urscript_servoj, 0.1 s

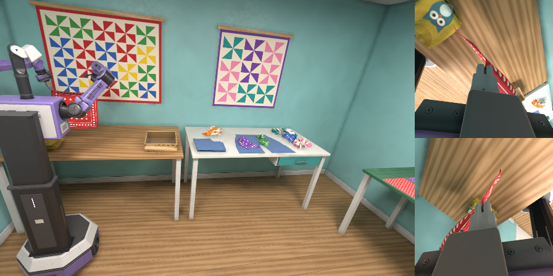R joints 157 41 35 88 -12 -92 96, 541 -259 491, 21 22 -95, -68 -67 -30, 2. L joints 137 27 67 84 100 94 -113, 541 74 491, 21 -22 -95, 68 -67 30, 2. Torso joints 832. Base. Camera -1376 -742 881, 88 -26 -39, -24 -97 9
servoj([2.7464, 0.7087, 0.6069, 1.5300, -0.2027, -1.5982, 1.6705]) # right
rq_move(250) # right
servoj([2.3857, 0.4793, 1.1673, 1.4607, 1.7495, 1.6414, -1.9755]) # left
rq_move(250) # left
set_torso([0.832])
set_base([0.000, 0.000, 0.0000])

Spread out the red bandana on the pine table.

servoj([2.7477, 0.7106, 0.6061, 1.5302, -0.2031, -1.5982, 1.6707]) # right
rq_move(255) # right
servoj([2.3866, 0.4784, 1.1679, 1.4614, 1.7492, 1.6414, -1.9751]) # left
rq_move(255) # left
